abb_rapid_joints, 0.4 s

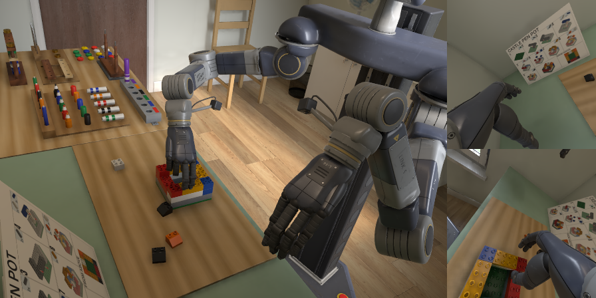R joints 61 72 -84 96 89 -69 -31, 471 -200 109, -4 -7 -100, 47 88 -8, 53, tips 15 17 124, 24 85 126, 7 85 128, -10 40 66, -21 39 60. L joints 20 66 -28 96 27 -116 22, 547 187 288, 0 0 -100, -100 0 0, 96, tips 15 12 123, 21 -106 124, 4 -106 125, -13 -107 122, -28 -104 102. Torso joints 514. Base. Camera 962 393 718, -61 -57 -55, -74 67 12
T_ROB_R: MoveAbsJ [61.4,72.1,-84.2,96.5,89.0,-69.3,-31.0], vmax, fine, tool0;
T_ROB_R: g_MoveTo 52.7;
T_ROB_R: Set_thumb [14.6,17.5,124.1];
T_ROB_R: Set_index [24.0,85.2,125.9];
T_ROB_R: Set_middle [6.5,85.2,127.8];
T_ROB_R: Set_ring [-9.8,40.2,66.0];
T_ROB_R: Set_little [-21.5,39.1,59.7];
T_ROB_L: MoveAbsJ [20.1,65.8,-27.6,96.1,27.2,-115.6,22.2], vmax, fine, tool0;
T_ROB_L: g_MoveTo 96.0;
T_ROB_L: Set_thumb [15.0,12.0,123.1];
T_ROB_L: Set_index [21.1,-105.7,124.2];
T_ROB_L: Set_middle [4.0,-106.2,125.3];
T_ROB_L: Set_ring [-12.6,-106.9,121.5];
T_ROB_L: Set_little [-28.2,-104.4,102.2];
Set_torso [514.2];
Set_base [0.0,0.0,0.0];

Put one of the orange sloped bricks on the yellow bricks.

T_ROB_R: MoveAbsJ [48.1,71.9,-86.6,96.9,59.3,-63.1,23.4], vmax, fine, tool0;
T_ROB_R: g_MoveTo 45.1;
T_ROB_R: Set_thumb [14.7,17.3,124.1];
T_ROB_R: Set_index [24.1,76.4,125.5];
T_ROB_R: Set_middle [6.4,77.2,125.6];
T_ROB_R: Set_ring [-9.9,40.2,65.7];
T_ROB_R: Set_little [-21.3,39.1,59.8];
T_ROB_L: MoveAbsJ [20.1,65.7,-27.6,96.2,27.2,-115.6,22.2], vmax, fine, tool0;
Set_base [-0.2,-0.1,0.0];
